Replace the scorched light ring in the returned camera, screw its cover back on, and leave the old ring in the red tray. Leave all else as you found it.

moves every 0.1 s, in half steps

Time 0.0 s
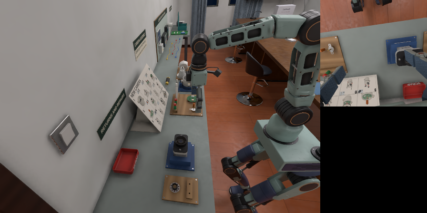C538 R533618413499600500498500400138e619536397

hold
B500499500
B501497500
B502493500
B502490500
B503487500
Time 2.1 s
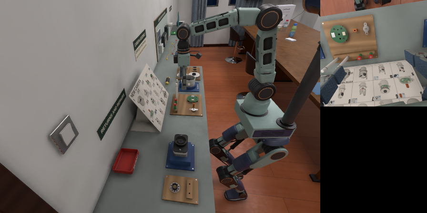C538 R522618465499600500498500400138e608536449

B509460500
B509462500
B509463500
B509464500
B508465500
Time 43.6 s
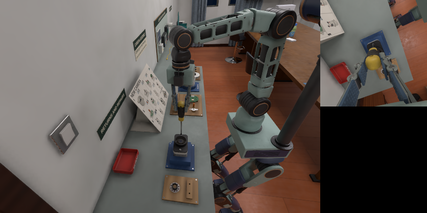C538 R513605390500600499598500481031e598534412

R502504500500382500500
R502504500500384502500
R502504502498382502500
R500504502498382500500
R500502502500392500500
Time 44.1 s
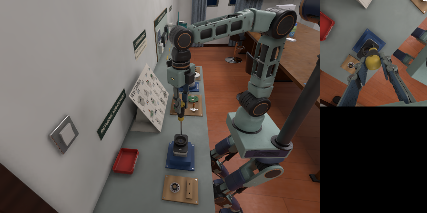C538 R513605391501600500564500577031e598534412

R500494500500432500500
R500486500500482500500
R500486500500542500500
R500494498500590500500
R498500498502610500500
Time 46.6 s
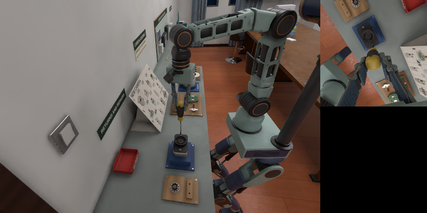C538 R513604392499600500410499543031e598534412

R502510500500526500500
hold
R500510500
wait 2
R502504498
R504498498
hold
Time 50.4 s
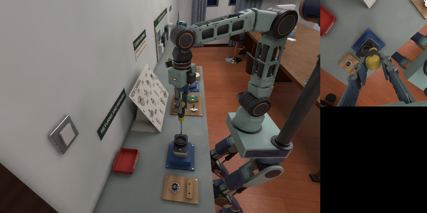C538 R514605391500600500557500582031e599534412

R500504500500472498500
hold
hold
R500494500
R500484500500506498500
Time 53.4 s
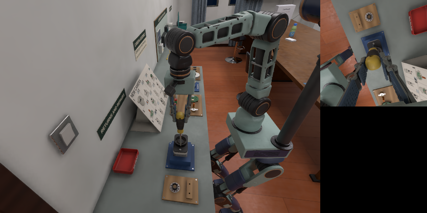C538 R510602370500600501403500525031e590536408

hold
hold
hold
R500508500
R500516502
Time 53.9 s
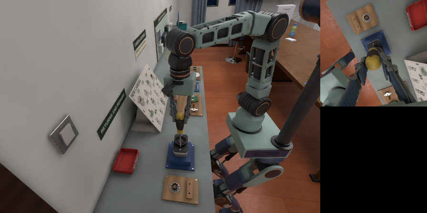C538 R510603370500600500405500530031e590536408

R500518502
R500516500500494500500
R498510500500454500500
R498506500500410500500
R498504498500390500500
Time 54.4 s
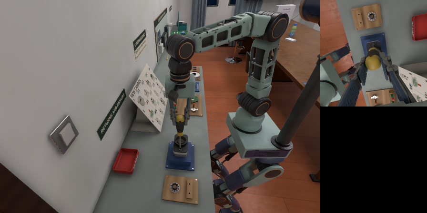C538 R510606370499600500400499497031e589536408

R498504498500384500500
R498504498500382500500
R498504498500384500500
R498504498500386500500
R498504496500384500500
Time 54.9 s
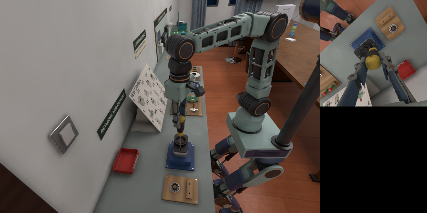C538 R510605370499600500455500411031e589536408

R500504496500386500500
R500504498498386500500
R500504498498386500500
R502504496500386500500
R502504496500386500500
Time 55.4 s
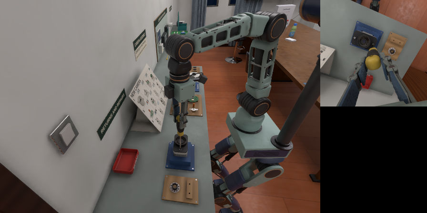C538 R510605369500600500556500417031e588536408

R502504498498382500500
R502504500498382498500
R504504500498384500500
R504504500500386500500
R504504500500386500500
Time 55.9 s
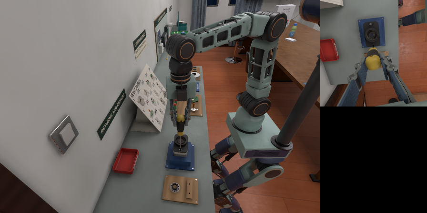C538 R511605369500600500599500511031e589536409

R502504502500386498500
R502504502498384498500
R502504502498386500500
R502502502500392500500
R502494500500432500500
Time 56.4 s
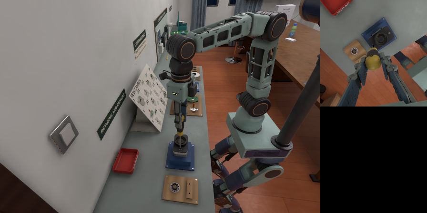C538 R511605369500600500541500591031e589536409

R500486500500484498500
R500486500500542500500
R500494498500590500500
R500498496500610500500
R498498498502614500500
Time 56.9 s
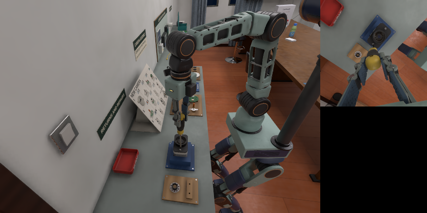C538 R511603369500600500577500564031e589536409

R496500498502612500500
R496500498500612500500
R498500498500614500500
R498500500500614500500
R498500502500616500500
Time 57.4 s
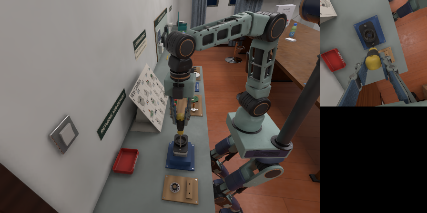C538 R510603368500600500593500464031e589536409

R498500502500612498500
R498500502500614498500
R496500502502614500500
R498500502502616500500
R500500502502612500500
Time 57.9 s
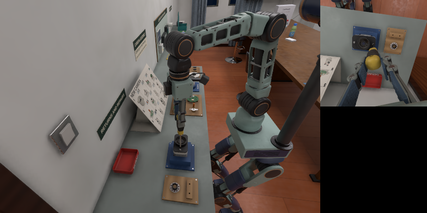C538 R509603369500600500513500401031e588536408

R500500504500612500500
R500498504500614500500
R500498504500616500500
R502500502502612500500
R504500502502612500500
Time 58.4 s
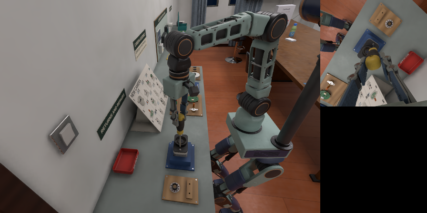C538 R510603370500600500420500440031e589536408

R502500502500614500500
R502504502500614500500
R502508500500606500500
R502510500502566500500
R502510500500526500500
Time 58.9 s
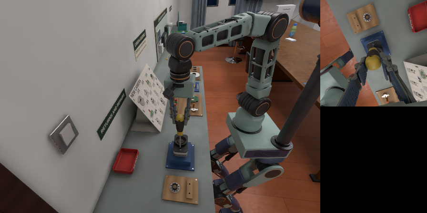C538 R510605370500600500404500528031e590536408

R500508500500504500500
hold
hold
R498504500500452500500
R498504498500404500500
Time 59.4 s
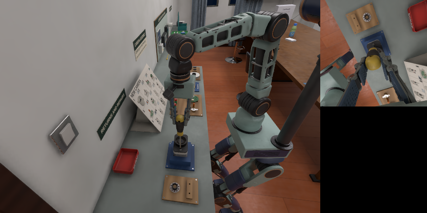C538 R510605370500600500402500518031e590535408

R498504498500384500500
R498504498500384500500
R498504498498382500500
R498504498498384498500
R498504496500384498500
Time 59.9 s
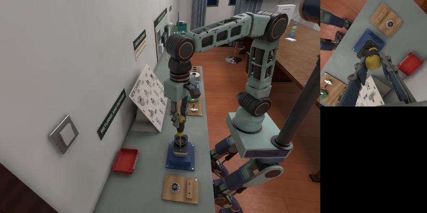C538 R510605370499600500437499423031e589536408

R500504496500384500500
R500504496498384500500
R500504498498384498500
R502504496500382500500
R504504496500382500500
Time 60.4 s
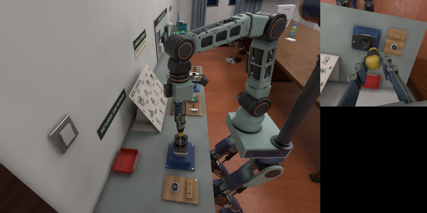C538 R510605369499600500538500407031e589536408

R502504498498384500500
R502504498498382498500
R504504498500384498500
R504504498500384500500
R504504500498384498500
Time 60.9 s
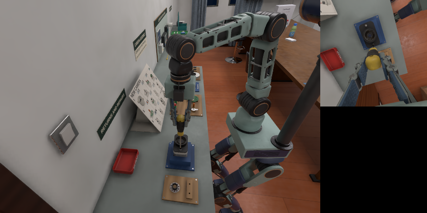C538 R510605368499600500599501488031e589536409

R504504502498382498500
R504504502498382498500
R504504502500382500500
R502504502500384498500
R500502502500394498500
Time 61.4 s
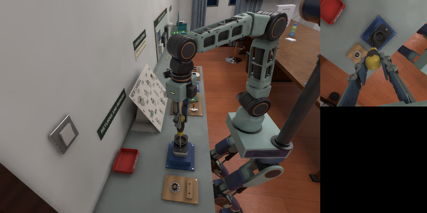C538 R511605369500600500558500582031e589536409

R500494502500432498500
R502486500500480500500
R502488500500542500500
R500494498500590500500
R498498496500610500500
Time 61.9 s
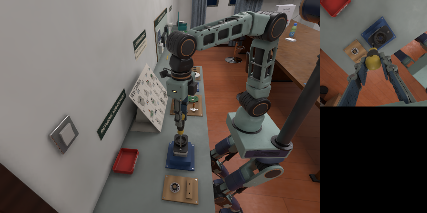C538 R511603369500600500561500579031e589536409

R498500496502614500500
R498500498502614500500
R496500500500614500500
R496500500500616500500
R496500500500614500500
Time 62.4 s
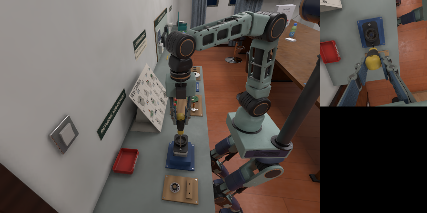C538 R510603369500600500599500484031e589536409

R498500500500612500500
R498500500500616500500
R498498502500614500500
R496498502502614498500
R498500504500614498500
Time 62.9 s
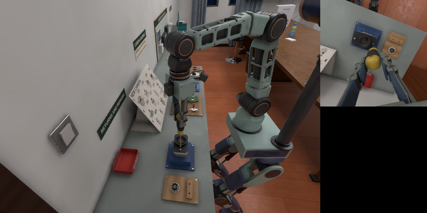C538 R510603369500600500534500406031e588536408

R500502502500612500500
R500500504502616500500
R500498504502616500500
R500500502502614500500
R502500504500614500500
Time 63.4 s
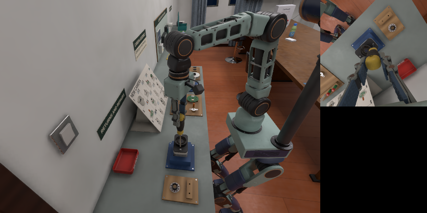C538 R509603370500600500434500425031e589536408

R502500502500616500500
R504500502500614500500
R504504500502614500500
R504508500502608500500
R500510500500568500500
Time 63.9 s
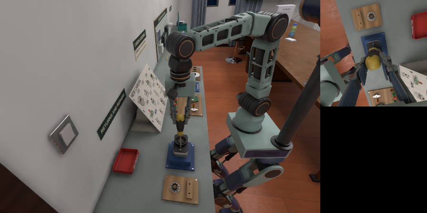C538 R510604370500600500402500519031e590536408

R500510502500526500500
hold
R500504500
hold
hold
R500504500500452500500
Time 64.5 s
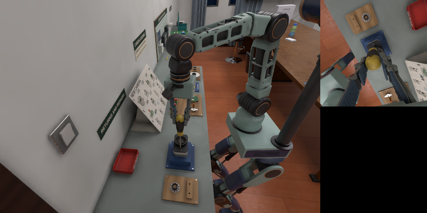C538 R510605370500600500404500527031e590536408

R498504500500404500500
R498504498500384500500
R498504498500384500500
R498504498498382500500
R498504498498382498500
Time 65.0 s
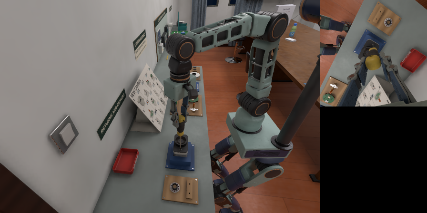C538 R510605370499600500428499430031e589536408

R498504496500382500500
R500504496500382500500
R500504496498384500500
R500504498498382498500
R502504496500384500500
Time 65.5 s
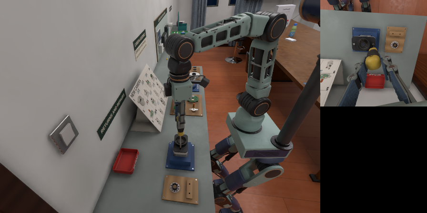C538 R510605369500600500527500404031e588536408

R504504496500382500500
R504504498498384500500
R502504498498386498500
R502504498500384498500
R504504498500384498500
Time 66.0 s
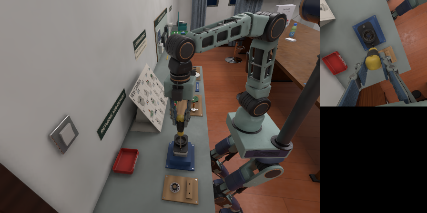C538 R510605368500600500597500478031e588536409

R504504500498384500500
R504504502498382500500
R504504502498382498500
R502504502500384498500
R502504502500384498500
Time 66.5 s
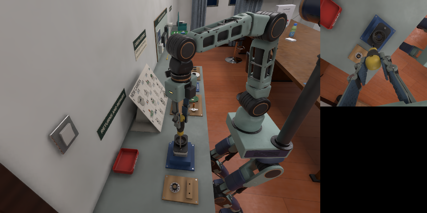C538 R511605369500600500566500575031e589536409

R502502502500392500500
R502494502500432500500
R502486500500482498500
R500486500500542498500
R498494498500590500500
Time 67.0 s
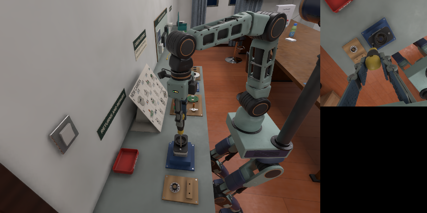C538 R511603369501600500553500585031e589536409

R498498496502612500500
R500500496502612500500
R498500498500614500500
R498500500500612500500
R496500500502614500500
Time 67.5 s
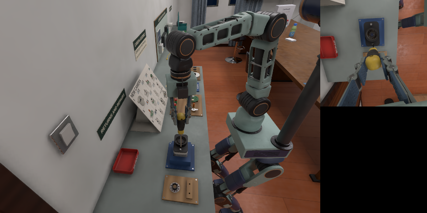C538 R511603369500600500600500495031e589536409

R496500498502614500500
R496500500500612500500
R498500502500612500500
R498500502500616500500
R498500502502614500500
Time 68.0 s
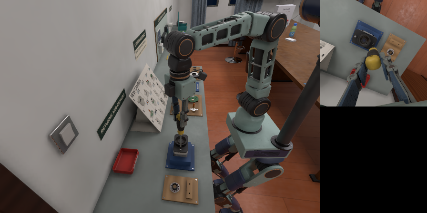C538 R510603369500600499544500410031e589536408

R498500504502614500500
R498500504500614500500
R500498504500616500500
R502498502500614500500
R502500502502616500500
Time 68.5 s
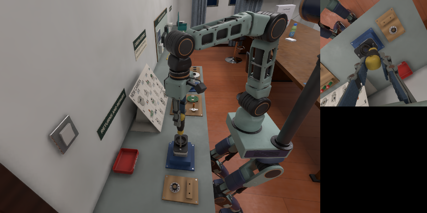C538 R510603369500600500442500419031e589536408

R502500504502614500500
R502500502500614500500
R502500502500612500500
R502504502500612500500
R502508500500606500500
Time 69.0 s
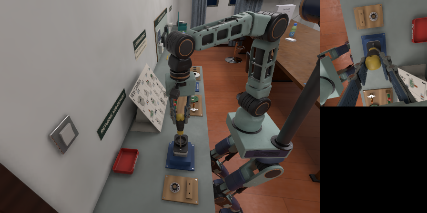C538 R510604370500600500401500510031e590536408

R502510500500566500500
R502510500500526500500
R500506500
hold
hold
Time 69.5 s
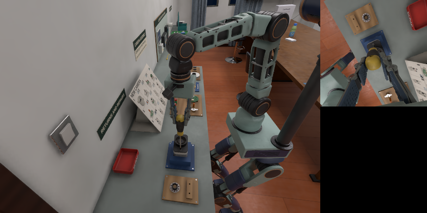C538 R510605370500600500405500531031e590535408

R498504500500452500500
R498504498500404500500
R496504498500384500500
R496504498500384500500
R498504498498382500500
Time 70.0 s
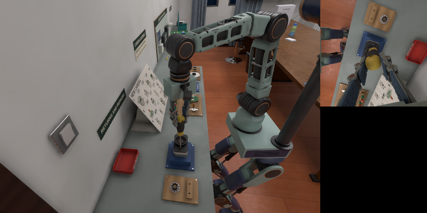C538 R510605370499600500415500447031e589536408

R498504498498382500500
R498504498500382500500
R498504496500382500500
R500504496498384500500
R500504496498384500500
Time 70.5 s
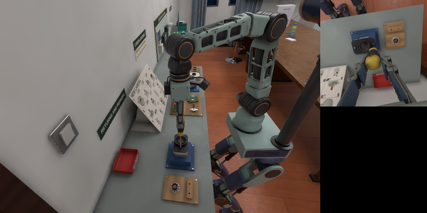C538 R510605369499600500507500400031e589536408

R502504496500386500500
R502504496500384500500
R502504498498384498500
R502504500498384498500
R504504500498386500500
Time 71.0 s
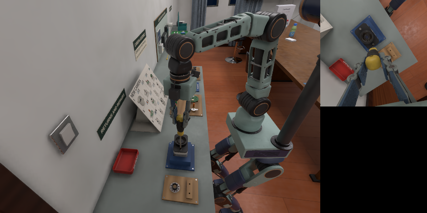C538 R510605369500600500590500457031e588536408

R504504500498384500500
R504504500500382500500
R502504500500382498500
R502504502500384498500
R502504502500384498500
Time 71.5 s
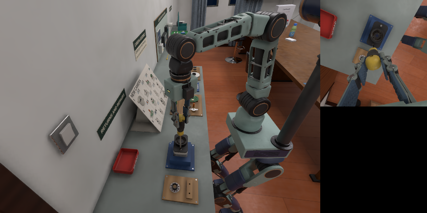C538 R511605369500600500580500560031e589536409

R504504504498386500500
R502502504498394500500
R502494502500432498500
R500486500502482498500
R500488498500542500500
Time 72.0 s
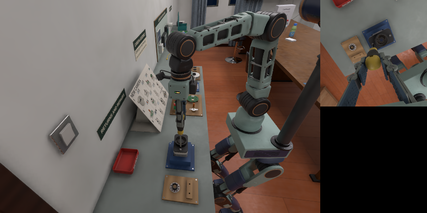C538 R511603369500600501536499593031e589536409

R500494496500590500500
R498498496502612500500
R498500498502612500500
R498500498500614500500
R498500498500614500500
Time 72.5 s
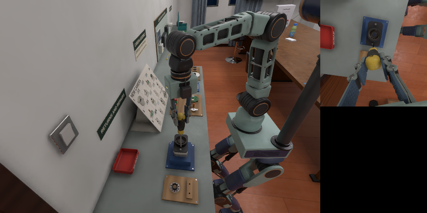C538 R511603369500600500599500517031e589536409

R496500500500616500500
R496500500502614500500
R496498502502616500500
R496500502500614500500
R498500502500614500500
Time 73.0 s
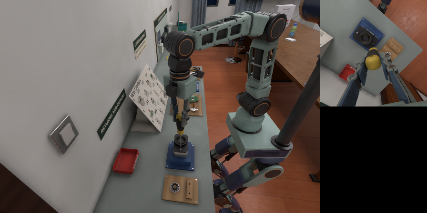C538 R510603369500600499562500422031e588536408

R498500502500614500500
R498500502502614500500
R500500502502612500500
R500498504500612500500
R500498504500614500500
